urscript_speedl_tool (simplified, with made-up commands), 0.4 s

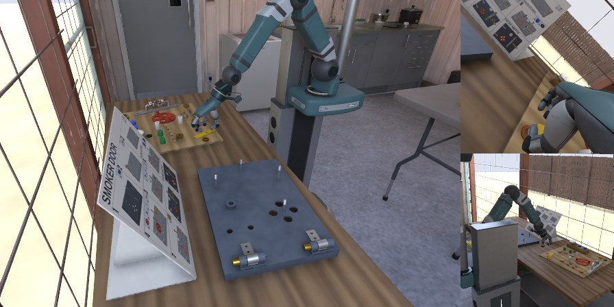R -89 521 994, 0 100 0, -92 0 -39, 19, tips 16 23 106, 17 70 108, 6 43 74. Base. Camera 581, 1 53 85, 100 -1 0

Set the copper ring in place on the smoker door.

speedl(in_tool([0.000, 0.000, 0.000, 0.00, 0.00, 0.00]), a=5)
rq_move(203)
set_thumb([0.000, 0.000, 0.000])
set_index([0.000, 0.000, 0.000])
set_middle([0.000, 0.000, 0.000])
set_base([-0.069, 0.000, 0.011])
